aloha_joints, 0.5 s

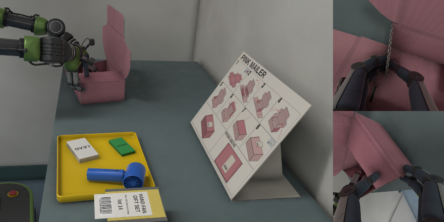R joints -1 -18 102 71 -52 93, 450 -78 88, 36 39 -85, -46 -72 -52, 46, tips 0 -28 144, 12 40 146, -12 32 146. L joints -11 -11 91 35 -35 84, 525 142 32, 58 20 -79, 32 -95 0, 0, tips 0 4 143, 12 -9 145, -12 -10 148. Torso joints 738. Base. Camera 294 -1364 584, 32 85 -43, 94 -32 9
[-0.183, -0.184, 1.580, 0.615, -0.612, 1.474, 0.00, 0.000, 0.004, 0.143, 0.012, -0.009, 0.145, -0.012, -0.010, 0.148, -0.021, -0.308, 1.781, 1.241, -0.912, 1.616, 0.37, 0.000, -0.028, 0.144, 0.012, 0.040, 0.146, -0.012, 0.032, 0.146, 0.738, 0.000, 0.000, 0.000]

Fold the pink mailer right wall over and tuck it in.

[-0.178, -0.175, 1.554, 0.630, -0.622, 1.465, 0.00, 0.000, -0.018, 0.130, 0.012, 0.010, 0.137, -0.012, 0.013, 0.136, -0.115, -0.260, 1.797, 0.959, -0.906, 1.861, 0.39, 0.000, -0.028, 0.144, 0.012, 0.041, 0.146, -0.012, 0.033, 0.146, 0.737, 0.000, 0.000, 0.000]
